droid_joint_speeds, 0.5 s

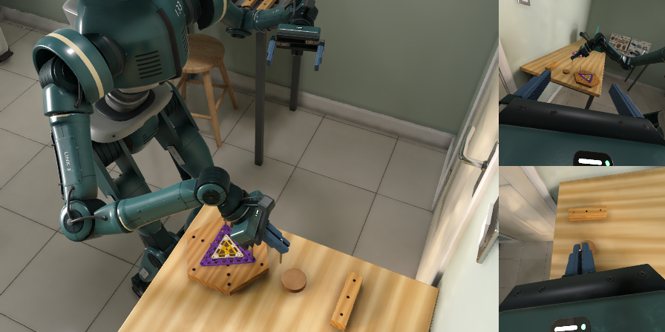R joints 38 34 -31 103 -141 73 15, 589 -187 931, 65 25 -72, 36 -93 0, 4. L joints -14 43 27 131 -63 63 -49, 355 212 1067, 41 -90 -13, -91 -41 -1, 110. Torso joints 387. Base. Camera 889 -725 1834, -40 55 -73, 81 58 0

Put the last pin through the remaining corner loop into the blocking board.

[-0.75, 0.68, 0.47, 0.76, 0.32, -0.17, 0.11, 1.00, 0.00, 0.00, 0.00, 0.00, 0.00, 0.00, 0.00, 0.00, 0.000, 0.000, 0.000, 0.000]
